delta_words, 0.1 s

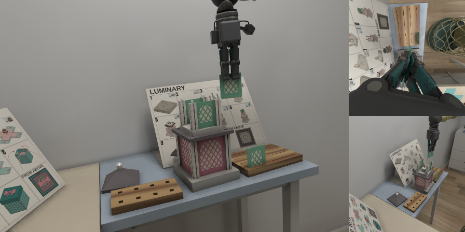R 164 39 732, 0 100 0, -2 0 -100, 1. Camera 335, -2 20 98, 99 10 0

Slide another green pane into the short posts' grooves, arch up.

R left 8 up 7 near 4 cw 9 close 1
